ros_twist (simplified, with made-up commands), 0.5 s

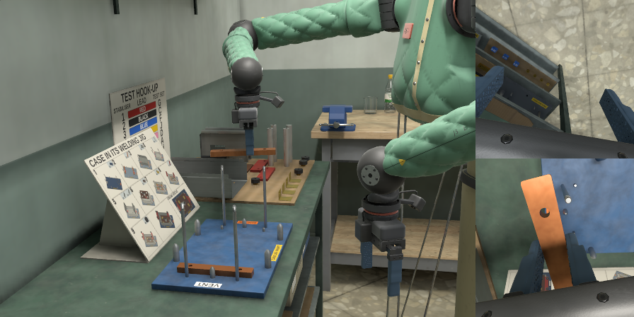R 592 -85 238, -1 -1 -100, 23 97 -1, 26. L 453 457 101, 0 0 -100, 0 100 0, 110. Base. Camera 871 1358 583, -16 -96 -24, -98 18 -4

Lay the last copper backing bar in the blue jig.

right_twist: {linear: {x: 0.034, y: 0.073, z: -0.117}, angular: {x: 0.00, y: 0.00, z: -0.32}}
right_gripper: {position: 0.000}
left_twist: {linear: {x: 0.000, y: -0.001, z: 0.001}, angular: {x: 0.00, y: 0.00, z: 0.00}}
left_gripper: {position: 0.110}
cmd_vel: {linear: {x: 0.000, y: 0.000}, angular: {z: 0.000}}
